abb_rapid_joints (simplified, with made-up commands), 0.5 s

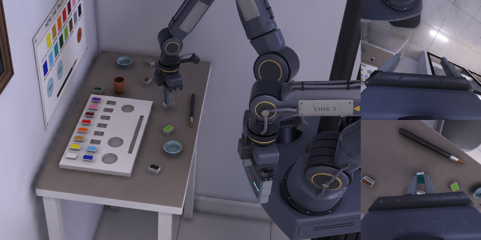R joints 38 24 7 119 -39 33 -13, 339 -386 36, 0 0 -100, -24 97 0, 18. L joints -28 -17 -12 123 -23 80 22, 260 240 270, 0 0 -100, 0 100 0, 110. Torso joints 529. Base. Camera 643 1154 1209, -17 -76 -62, -98 20 3
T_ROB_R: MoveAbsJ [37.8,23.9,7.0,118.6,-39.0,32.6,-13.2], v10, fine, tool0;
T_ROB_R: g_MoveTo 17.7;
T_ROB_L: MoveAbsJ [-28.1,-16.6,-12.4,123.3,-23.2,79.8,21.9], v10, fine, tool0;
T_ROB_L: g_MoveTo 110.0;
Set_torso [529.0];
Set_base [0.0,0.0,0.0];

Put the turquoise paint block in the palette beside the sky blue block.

T_ROB_R: MoveAbsJ [23.3,31.6,9.2,104.2,-35.7,44.4,9.3], v300, fine, tool0;
T_ROB_R: g_MoveTo 0.0;
T_ROB_L: MoveAbsJ [-28.1,-16.6,-12.4,123.4,-23.2,79.7,21.9], v10, fine, tool0;
